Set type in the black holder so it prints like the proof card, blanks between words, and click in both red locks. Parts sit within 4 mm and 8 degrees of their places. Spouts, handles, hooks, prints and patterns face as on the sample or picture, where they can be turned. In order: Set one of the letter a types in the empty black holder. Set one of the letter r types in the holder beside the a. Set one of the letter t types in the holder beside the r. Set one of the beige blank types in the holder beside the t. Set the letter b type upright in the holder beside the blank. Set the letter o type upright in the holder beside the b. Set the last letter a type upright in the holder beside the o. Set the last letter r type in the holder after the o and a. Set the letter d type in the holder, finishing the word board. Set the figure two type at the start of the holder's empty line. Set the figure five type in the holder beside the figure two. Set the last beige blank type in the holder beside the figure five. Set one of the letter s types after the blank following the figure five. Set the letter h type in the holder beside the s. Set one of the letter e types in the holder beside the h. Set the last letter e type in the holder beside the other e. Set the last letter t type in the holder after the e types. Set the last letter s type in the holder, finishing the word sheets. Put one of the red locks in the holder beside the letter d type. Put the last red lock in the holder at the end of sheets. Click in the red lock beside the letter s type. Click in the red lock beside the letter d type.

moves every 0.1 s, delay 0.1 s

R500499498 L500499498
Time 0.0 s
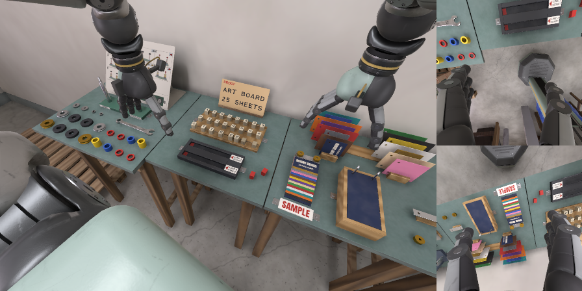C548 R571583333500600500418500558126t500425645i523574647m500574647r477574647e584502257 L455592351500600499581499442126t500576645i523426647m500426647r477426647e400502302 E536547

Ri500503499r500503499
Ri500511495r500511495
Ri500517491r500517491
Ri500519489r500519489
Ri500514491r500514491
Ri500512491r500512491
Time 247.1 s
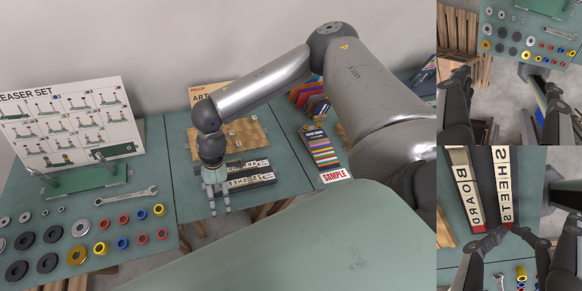C556 R498662313502600492523492403006t500487645i523599632m500511646r477601631e559560343 L372588253501600499592499539126t500576645i523426647m500426647r477426647e385498181 E477556

hold
R501499499t500504500m500497501
R501497499t500505500m500496500
R501496501t500505500m500495500
R500496504t500505500m500494500
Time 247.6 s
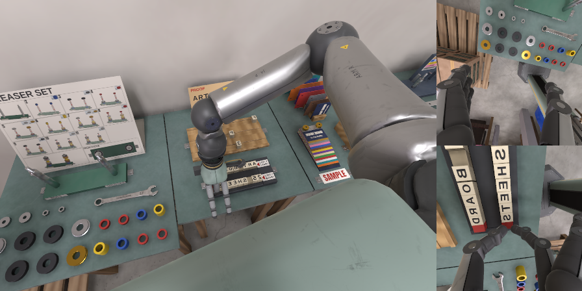C556 R498662313502600492523492403002t500489645i523603629m500509647r477603629e559560343 L372588253501600499592499539126t500576645i523426647m500426647r477426647e385498181 E477556

R498497511t500502499m500497499
R496499520t500506497i500497503m500492496r500498502
R496501524t500506498i500494505m500492496r500493506
R496502524t500504499i500494505m500495498
R497502518i500495504
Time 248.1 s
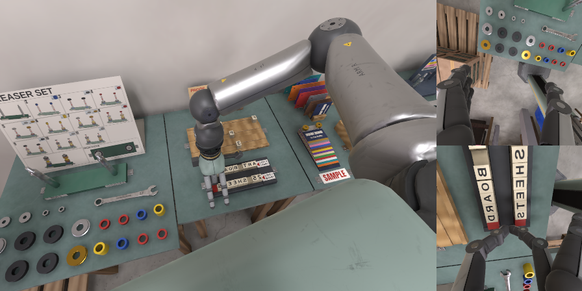C556 R496661322502600492523492403000t500492645i523599632m500506646r477599632e559558343 L372588253501600499592499539126t500576645i523426647m500426647r477426647e385498181 E477556

R498502510i500495504m500495498
R500502504i500495504
R501503501
R501504499i500498501
R501505498t500503498i500500499m500495498
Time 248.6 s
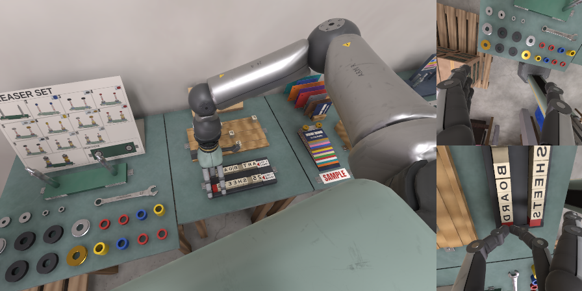C556 R495663327502600492523492403000t500492645i523593637m500506646r477596635e559559343 L372588253501600499592499539126t500576645i523426647m500426647r477426647e385498181 E477556

R502507498t500504498i500501499m500493497
R502509497t500507497i500497502m500487494r500498501
R503510496t500509496i500494504m500484492r500496503
R503512495i500493504r500494504
R503513494i500493504r500493504
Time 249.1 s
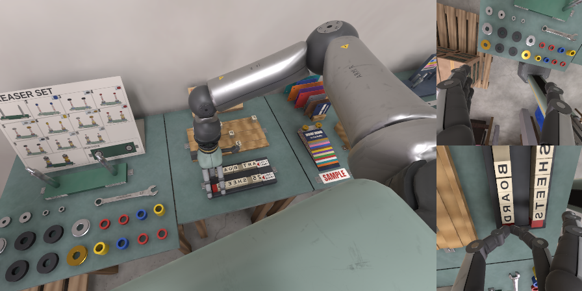C556 R495664327501600494523494403000t500494643i523589639m500506646r477594637e559560344 L372589253501600499592499539126t500576645i523426647m500426647r477426647e385499181 E477556

R503513494i500493504r500493504
R503514494i500493504r500493504
Rt500509497i500494503m500484493r500493504
Rr500493504
hold
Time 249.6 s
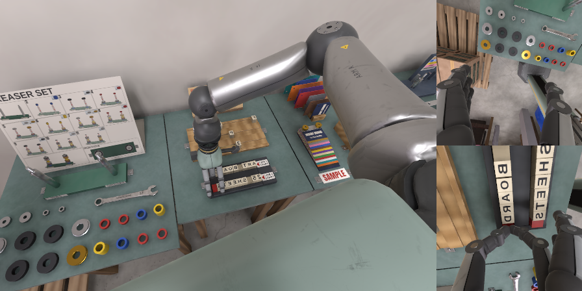C556 R494664328501600494523494403000t500494643i523580644m500506646r477583643e558560344 L372589253501600499592499539126t500576645i523426647m500426647r477426647e385499182 E477556

hold
R503510495t500505499i500501499m500488495r500501499
R502505496t500489502i500511494m500507500r500510494
R502499498t500471503i500517490m500528502r500517489
R502493499t500468502i500519488m500535501r500517489
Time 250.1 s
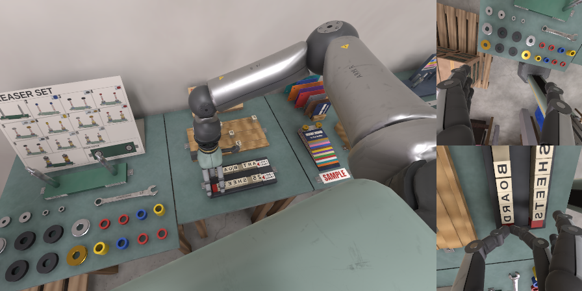C556 R495663327501600493523493403005t500489643i523587640m500512646r477588640e559560343 L372588253501600499592499539126t500576645i523426647m500426647r477426647e385498181 E477556

R501489500t500464501i500515489r500513491
R502487500t500479499r500509493
R507483500t500490499i500505496m500506499
R513478500e513484500
R526476501e524479498 Le499499503
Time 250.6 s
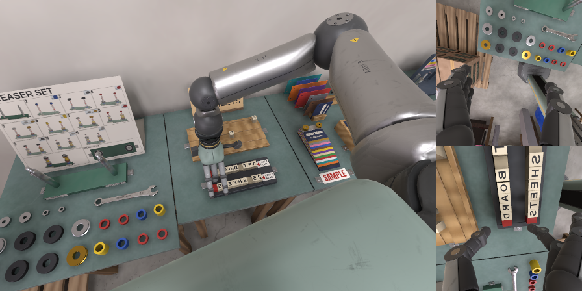C556 R498655327501600493523492403066t500457645i523602629m500541647r477602630e563554343 L372588253501600499592499539126t500576645i523426647m500426647r477426647e385498181 E477556

R538477502e534473494
R546480502e543478490
R549483502e547486486
R548485503
R545486503
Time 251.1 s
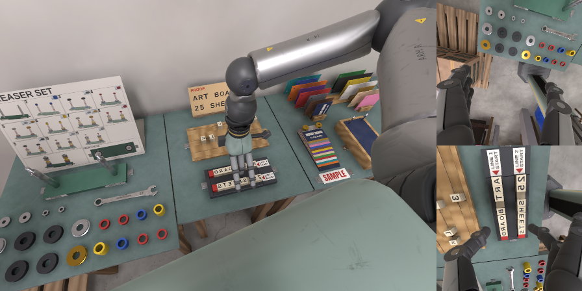C556 R521645329501600493523493403066t500457645i523602629m500541647r477603629e587544337 L372588253501600499592499539126t500576645i523426647m500426647r477426647e385498181 E477556

R537489501
R527491501
R516494501
R508497500500500499500
hold
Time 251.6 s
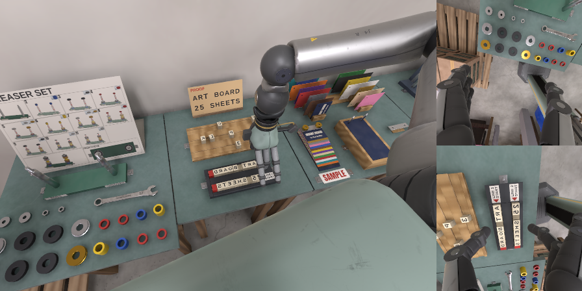C556 R533641330501600492523492403066t500457645i523602629m500541647r477603629e600544330 L372588253501600499592499539126t500576645i523426647m500426647r477426647e385498181 E477556

hold
hold
hold
hold
hold
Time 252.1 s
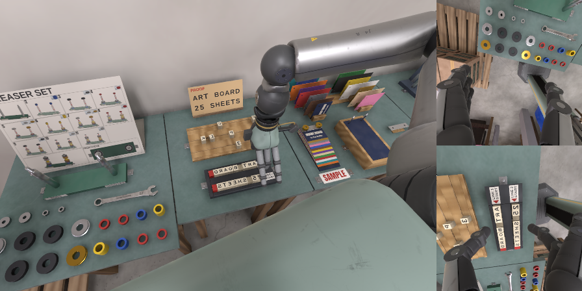C556 R533641330502600492523492403066t500457645i523602629m500541647r477603629e600544330 L372588253501600499592499539126t500576645i523426647m500426647r477426647e385498181 E477556

hold
hold
hold
hold
hold
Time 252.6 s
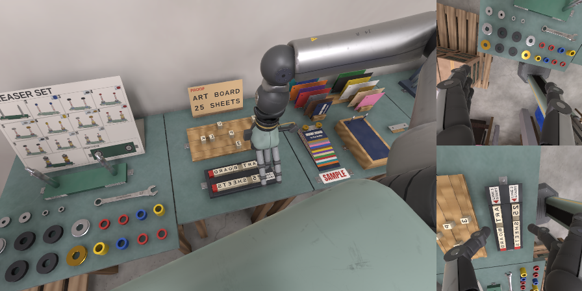C556 R533641330502600492523492403066t500457645i523602629m500541647r477603629e600544330 L372588253501600499592499539126t500576645i523426647m500426647r477426647e385498181 E477556

done
